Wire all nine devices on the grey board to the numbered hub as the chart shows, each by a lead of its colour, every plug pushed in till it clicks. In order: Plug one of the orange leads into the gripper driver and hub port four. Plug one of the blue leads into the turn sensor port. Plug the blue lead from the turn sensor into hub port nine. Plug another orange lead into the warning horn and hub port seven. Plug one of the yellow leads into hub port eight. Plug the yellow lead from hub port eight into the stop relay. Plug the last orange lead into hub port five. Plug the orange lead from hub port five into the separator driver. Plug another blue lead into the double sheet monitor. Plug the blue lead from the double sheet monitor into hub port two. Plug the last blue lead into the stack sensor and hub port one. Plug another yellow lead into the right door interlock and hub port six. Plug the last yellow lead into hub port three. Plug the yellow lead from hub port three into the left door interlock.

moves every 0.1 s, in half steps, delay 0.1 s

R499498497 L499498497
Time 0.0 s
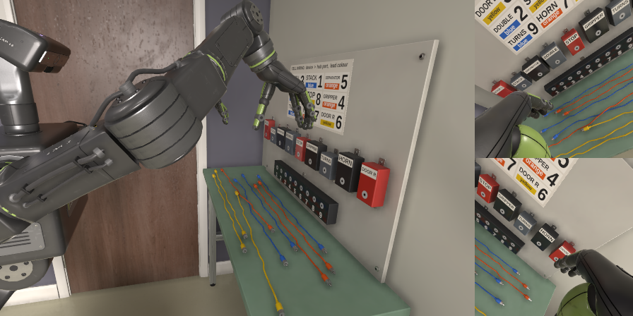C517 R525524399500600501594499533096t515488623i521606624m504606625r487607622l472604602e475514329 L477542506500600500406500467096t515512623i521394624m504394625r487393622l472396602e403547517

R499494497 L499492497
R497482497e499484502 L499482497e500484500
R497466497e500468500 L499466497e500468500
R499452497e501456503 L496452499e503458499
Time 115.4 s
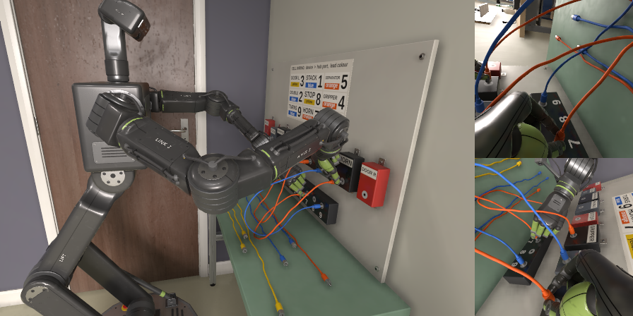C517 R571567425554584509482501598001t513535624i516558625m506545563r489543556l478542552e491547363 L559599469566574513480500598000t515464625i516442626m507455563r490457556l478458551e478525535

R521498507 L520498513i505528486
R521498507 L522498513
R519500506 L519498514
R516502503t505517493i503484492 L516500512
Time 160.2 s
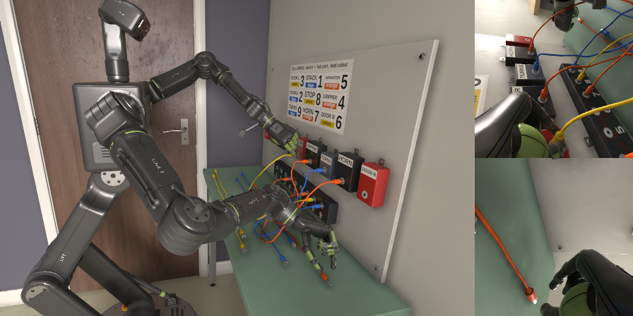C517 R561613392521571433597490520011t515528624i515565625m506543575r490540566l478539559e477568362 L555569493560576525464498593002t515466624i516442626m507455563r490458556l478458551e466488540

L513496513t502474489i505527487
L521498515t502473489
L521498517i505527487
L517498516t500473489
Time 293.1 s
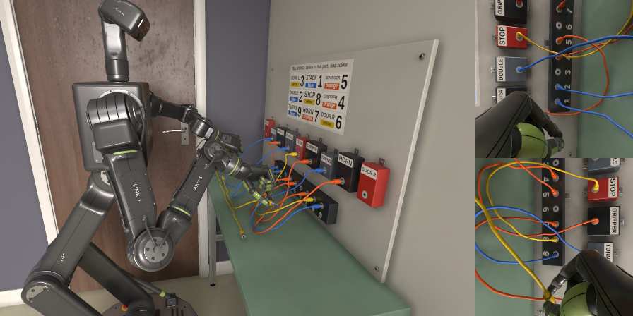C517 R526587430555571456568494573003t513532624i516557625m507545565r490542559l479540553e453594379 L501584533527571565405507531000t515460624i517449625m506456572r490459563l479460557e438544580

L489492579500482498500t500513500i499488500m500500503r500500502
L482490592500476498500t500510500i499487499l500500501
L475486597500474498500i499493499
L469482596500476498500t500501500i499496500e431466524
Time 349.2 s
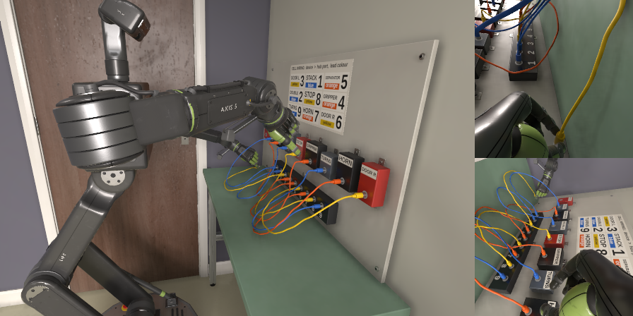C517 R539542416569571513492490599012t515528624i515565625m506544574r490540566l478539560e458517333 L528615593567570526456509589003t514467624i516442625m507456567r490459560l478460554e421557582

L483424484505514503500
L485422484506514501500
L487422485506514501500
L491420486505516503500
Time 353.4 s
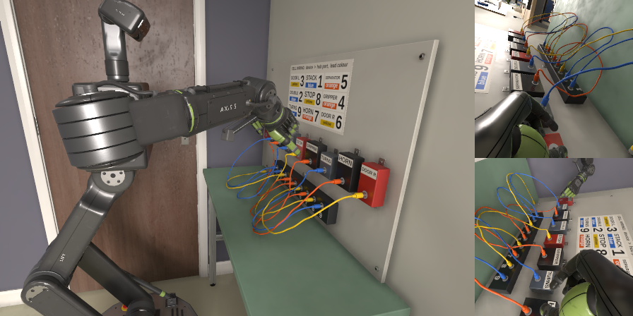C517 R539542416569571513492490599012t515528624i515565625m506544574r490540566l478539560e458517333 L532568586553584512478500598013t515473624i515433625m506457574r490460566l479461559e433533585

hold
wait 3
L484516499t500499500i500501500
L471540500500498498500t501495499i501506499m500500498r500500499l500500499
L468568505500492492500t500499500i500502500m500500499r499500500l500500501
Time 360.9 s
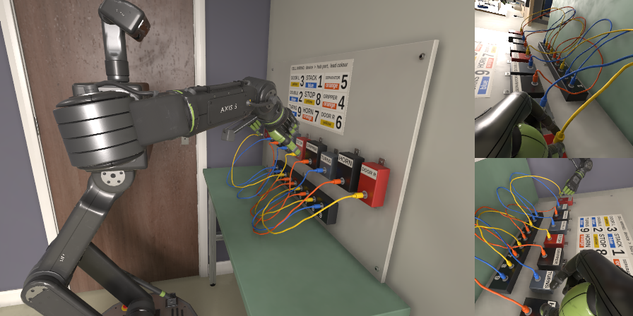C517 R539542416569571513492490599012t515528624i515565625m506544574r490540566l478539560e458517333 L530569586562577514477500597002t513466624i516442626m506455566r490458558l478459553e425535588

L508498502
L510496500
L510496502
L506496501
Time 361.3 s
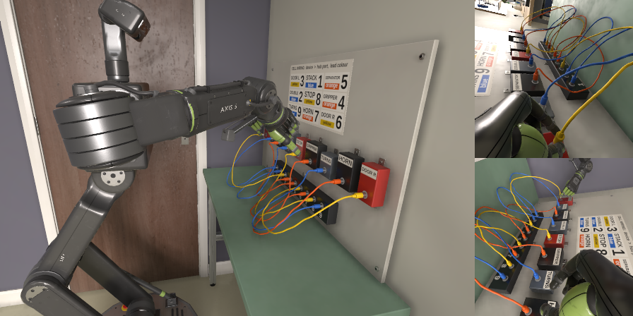C517 R539542416569571513492490599012t515528624i515565625m506544574r490540566l478539560e458517333 L532569586562578514477500597002t513466624i516442626m506455566r490458558l478459553e427535587

L504498499
L502498500
hold
hold
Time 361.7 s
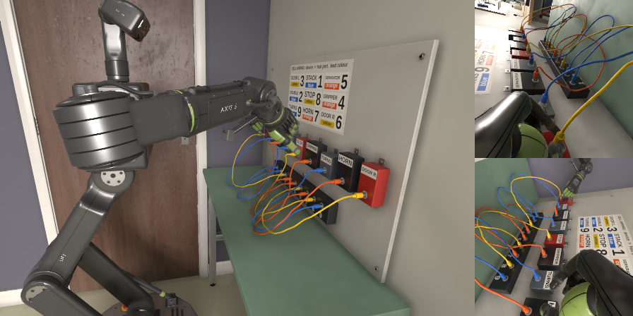C517 R539542416569571513492490599012t515528624i515565625m506544574r490540566l478539560e458517333 L533569587562578514477500597002t514466624i516442626m506455566r490458558l478459553e429536586

hold
hold
L500498498t500492498i502509497
L503498497t500488496i502513495m500500499
L504498499t501486495i503515494m500500498r500499499l500500499
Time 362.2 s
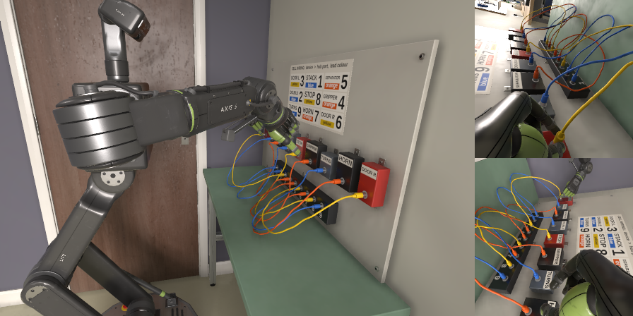C517 R539542416569571513492490599012t515528624i515565625m506544574r490540566l478539560e458517333 L533569587562577514477500597002t514466624i516442626m506455566r490458558l478459553e429536586

L508498500t501483494i503517493r500499498
L516498501t501480493i503519493m500500498l500499498
L522498503t502477492i503521491
L522496503t502475490i503523489
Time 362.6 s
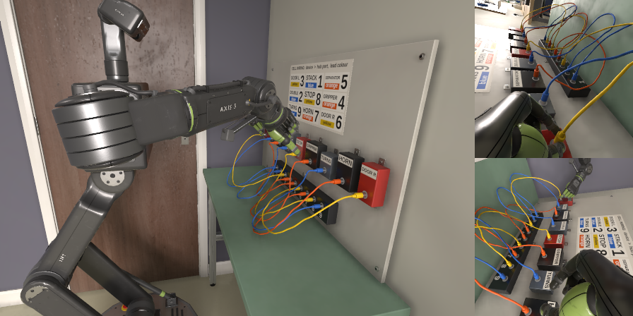C517 R538542416569571513491490599012t515528624i515565625m506544574r490540566l478539560e458517333 L535569587561578514477500597000t513465624i517444625m506455564r490457557l478458551e431536585

L514502503t503478490i504522489r500499499
Lt505487495i503513494
L503508503t505492498i501507497m500500501r500500501l501501501
Lt503498500i498502499m500500502r500501502l501501502
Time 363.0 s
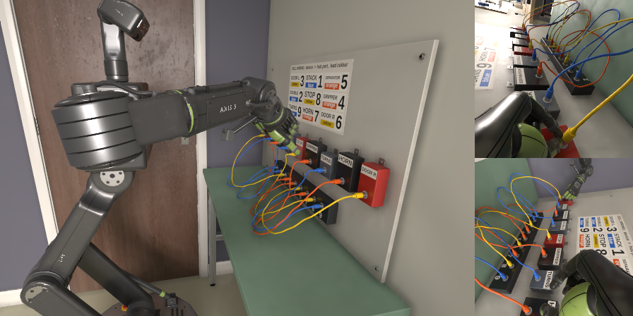C517 R539542416569571513492490599012t515528624i515565625m506544574r490540566l478539560e458517333 L537567587562577514477500597000t513458622i521450624m506455563r490457556l478458551e434535584

Lt502500500i496500499m500501504r500502504l501502503
Lm500501504l500501503
Lm500501503r500501503l500501503
L500502500i500502500m500500502
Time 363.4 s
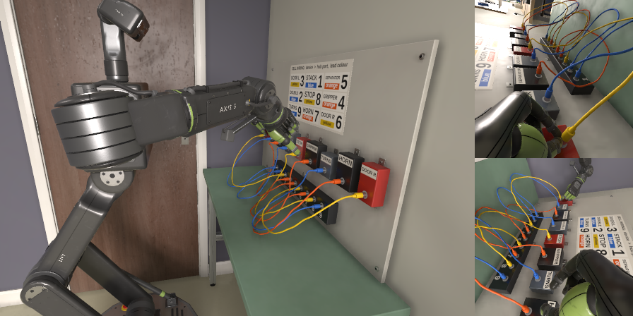C517 R539542416569571513492490599012t515528624i515565625m506544574r490540566l478539560e458517333 L537568587562577514477500597000t513459622i517448623m506456568r490459560l479460554e434535584

L498498498t502500500
Lt501500500i500501500m500500499r500500499l500500499
L498498498t500501500i500498500
L498498500t500503500i500496500
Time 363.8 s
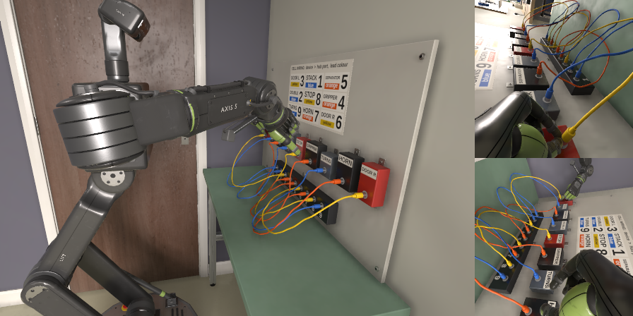C517 R539542416569571513492490599012t515528624i515565625m506544574r490540566l478539560e458517333 L537567587562577514477500597000t513460622i517448624m506456568r490459561l479460555e433535584

Lt500505500i500494500
Lt501509501i499492501m500500502r500500502l500500502
Lt501511502i498492501m500499503r500501503l501501503
Lt501507502i498493501m500499504r500502503l501501504
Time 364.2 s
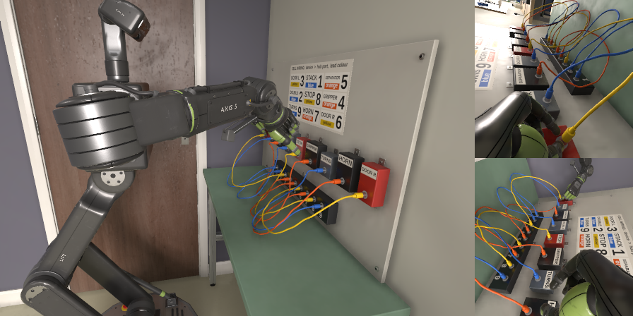C517 R539542416569571513492490599012t515528624i515565625m506544574r490540566l478539560e458517333 L537567587562577514477500597003t513466623i517441624m506456569r490459561l479461555e433535584

Lt501503501m500500502r500501503l501501504
Lm500500502l500500504
Lm500500502l500499504
Li500499500r500499501l499499504
Ll499499503
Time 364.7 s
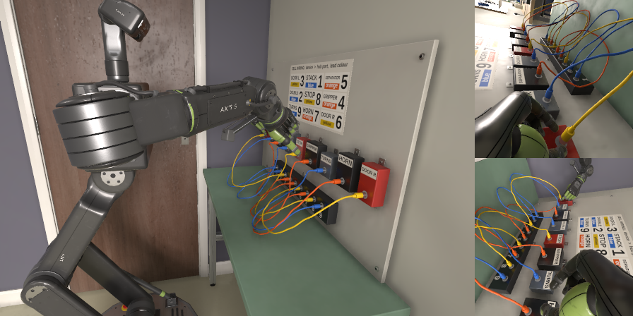C517 R539542416569571513492490599012t515528624i515565625m506544574r490540566l478539560e458517333 L537567587562577514477500597011t515471624i515435625m507456573r490460565l479461560e433535584

Lm500501501
L497500497499500504500
L495504497499500506500l500499500
L490508498498500508500
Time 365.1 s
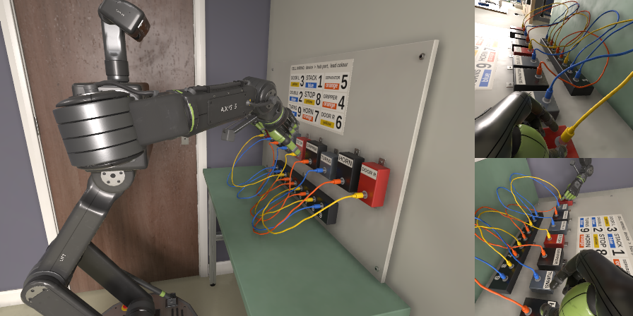C517 R539542416569571513492490599012t515528624i515565625m506544574r490540566l478539560e458517333 L536568587561578514477500597011t515471624i515435625m507457574r490460566l478461562e433535584

L488508499498498510500
L487506501498498508500l500500499
L488504499499500506500
Ll500500499
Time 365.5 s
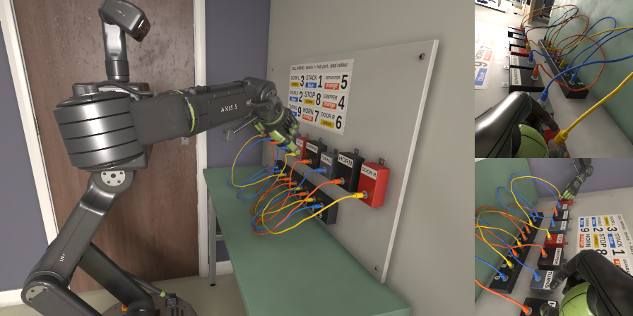C517 R539542416569571513492490599012t515528624i515565625m506544574r490540566l478539560e458517333 L534570587556581513477500597011t515471624i515435625m507457574r490460566l478460562e434535584

Ll500500499
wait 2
L498498500502500500500l501501499
L496498501t501496500i500503500
hold
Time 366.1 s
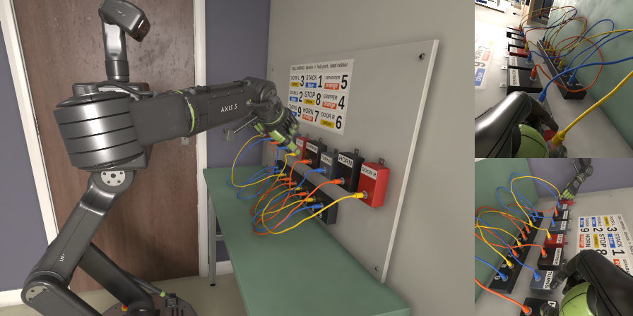C517 R539542416569571513492490599012t515528624i515565625m506544574r490540566l478539560e458517333 L534570587555582514477499597010t515471624i515435625m507457574r490460566l479461560e433535584

Lt500496500i500503500
Lt500496500i500504500
hold
Lt500496500i500504500
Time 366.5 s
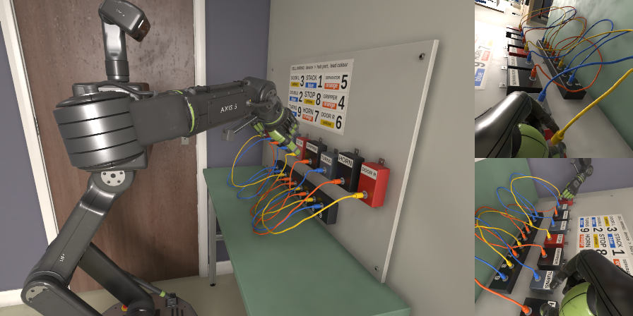C517 R539542416569571513492490599012t515528624i515565625m506544574r490540566l478539560e458517333 L534570587555582514477499597004t515467624i516439625m507457574r490460566l479461560e433535584

Lt500499499i500502499
Lt501494498i501506498m500500499r500500499l500500499
Lt501489496i502510496m500500497r500500497l500500497
Lt501488496i502511496
Lm500500497r500500497l501500497
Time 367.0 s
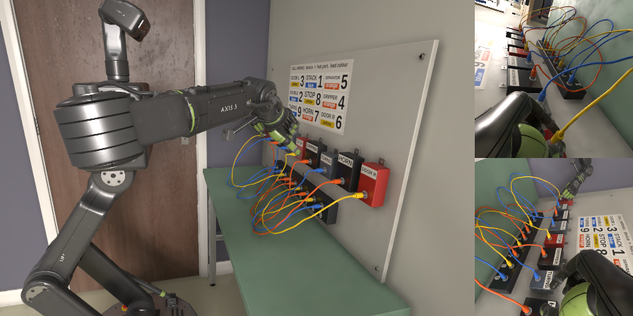C517 R539542416569571513492490599012t515528624i515565625m506544574r490540566l478539560e458517333 L534570587555582514477499597001t515465624i516441625m507457572r490460564l479461558e433535584

Lm500500497r500500497l501499497
Lm500500497
Lm500500497r500500497l500500498
Lm500500497l500500498
Lm500500497r500499497l500500498
L498496500
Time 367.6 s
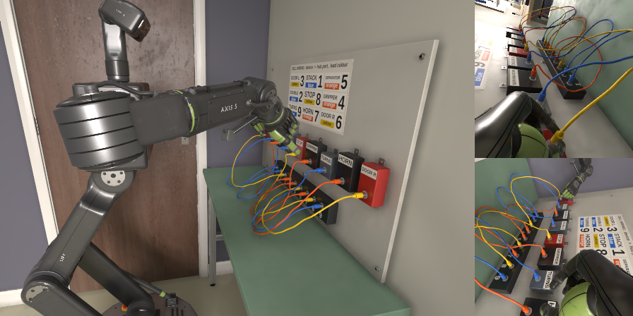C517 R539542416569571513492490599012t515528624i515565625m506544574r490540566l478539560e458517333 L534570587555582514477499597001t515465624i516441625m507456567r490460559l479460554e433535584

L498494500m500500497l500499498
L498494498
L498494498m500499498r499499499
hold
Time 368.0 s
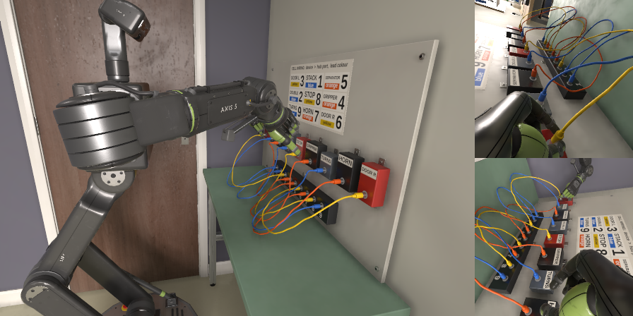C517 R539542416569571513492490599012t515528624i515565625m506544574r490540566l478539560e458517333 L534570587555582514477499597001t515465624i516441625m507456564r491459557l479459551e433535584

Lr499499499l500499500
hold
hold
L504494499t502482494i503517494r500499500
L510492500t503476490i504523490
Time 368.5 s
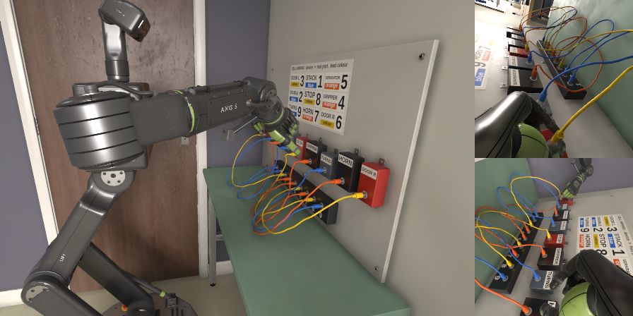C517 R539542416569571513492490599012t515528624i515565625m506544574r490540566l478539560e458517333 L534570587555582514477499597001t516465624i516441625m507455563r490458556l478458551e433535584

L516494501t502476490e523492491
L520496504i503524489e525492489
L520496504500500498500e523492491
L518498504t498477490i503524489
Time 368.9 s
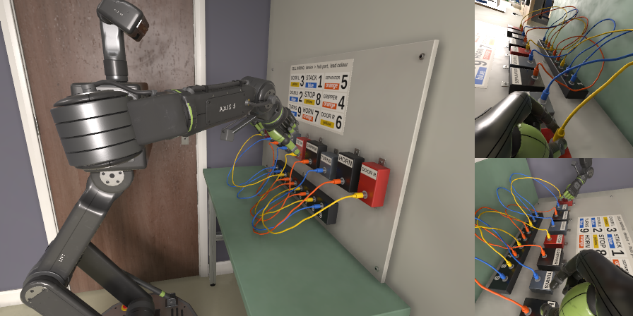C517 R538542416569571513491490599012t515528624i515565625m506544574r490540566l478539560e458517333 L536569587555583513477500597000t519463623i518441625m507455563r490457556l478458551e437534583

hold
Lt499477490
L514498503
hold
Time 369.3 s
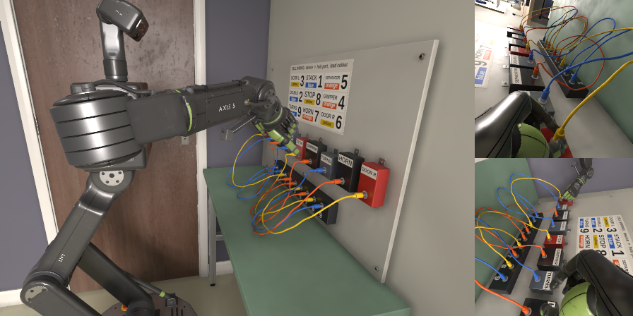C517 R538542416569571513491490599012t515528624i515565625m506544574r490540566l478539560e458517333 L536569587555582513478499597000t519463623i517441625m507455563r490457556l478458551e437533583

hold
L506498501
L500498500t499482493i502519492
Lt500494498i501507498
Lt501501500i501499500
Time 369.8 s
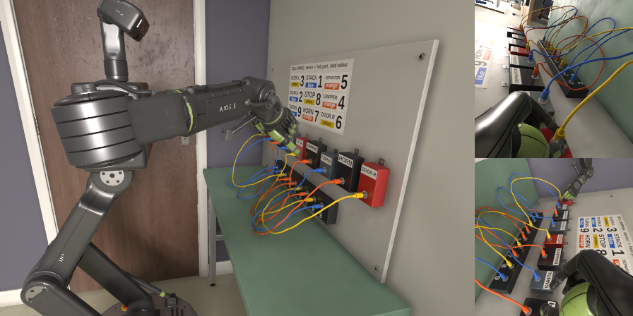C517 R539542416569571513492490599012t515528624i515565625m506544574r490540566l478539560e458517333 L536569587556582513478499597000t519464623i516441625m507455563r490457556l478458551e436533583

L502496500t500503500i501497500
Lt499503500i500496500
Lt499502500
Li500499500
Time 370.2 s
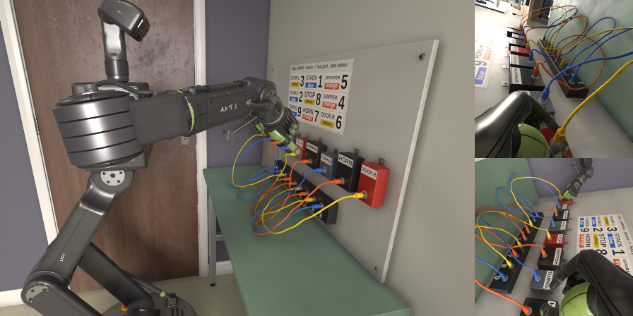C517 R539542416569571513492490599012t515528624i515565625m506544574r490540566l478539560e458517333 L536569587556582513478499597005t519467624i517438625m507455563r490457556l479458551e436533583

hold
hold
L494496499
L486492497
L479488495t500501500m500500501
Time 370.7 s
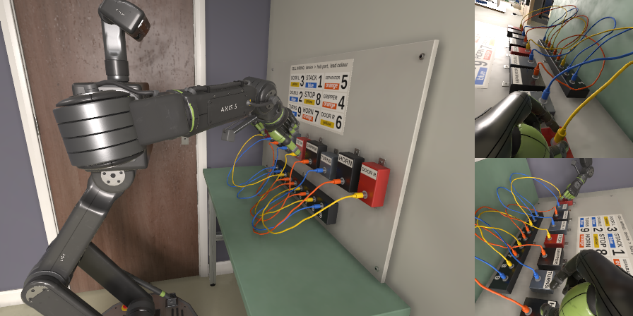C517 R539542416569571513492490599012t515528624i515565625m506544574r490540566l478539560e458517333 L536569587556582514477499597006t519468624i517437625m507455563r490457556l478458551e436533584

L471482494t498503500i499499500m500501505r500502504l501502503
L457482491t497503500m500502507r500501504l500501503
L442486485t497503501m499501507r500503505l500502506
L426486482i499499501m499500503r500502504l500501504
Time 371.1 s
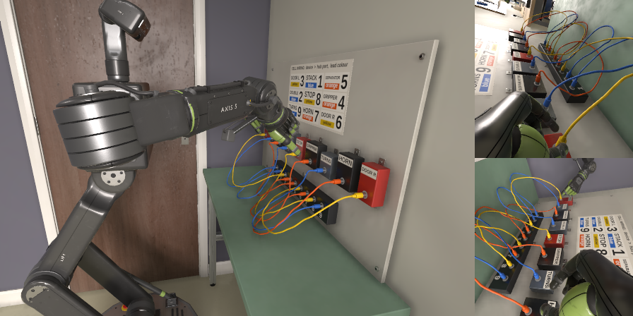C517 R539542416569571513492490599012t515528624i515565625m506544574r490540566l478539560e458517333 L528566586556582514477499597009t517470624i516436625m507457569r490459560l478460554e429533587

L418480474498500500500i499499500m500500502r500502503l500500503
L424468457497494493500t499500500m500500502r500500502l501500502
L438458439497490487500r500500502
L457450427496488483500m500500502
